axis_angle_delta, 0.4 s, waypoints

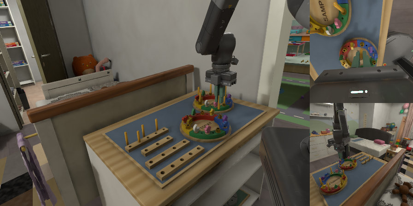R 491 226 124, 0 0 -100, -52 -86 0, 8. Base. Camera -276 232 439, 87 32 -39, 31 -95 -9

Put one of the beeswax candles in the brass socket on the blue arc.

position: 0.5 -0.7 -1.9; rotation: 0.24 -0.49 -0.84 0.6; gripper: 0.0
base: 0.0 0.0 0.0
